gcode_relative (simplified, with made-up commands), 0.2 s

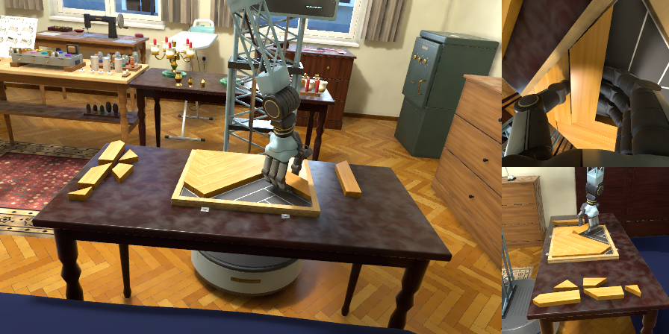R 542 99 52, -22 20 -96, 69 -67 -29, 47, tips 0 -36 176, 30 34 178, 0 34 178, -30 34 178. Camera 1653 -26 612, -90 0 -43, -4 100 8

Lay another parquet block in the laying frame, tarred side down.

G91 G1 X-4.2 Y0.3 Z-3.0 A0.0 B0.0 C0.0 S48.2
M100 (thumb) 0.0 -5.1 0.0
M100 (index) 0.0 3.0 0.0
M100 (middle) 0.0 3.0 0.0
M100 (ring) 0.0 3.1 0.0
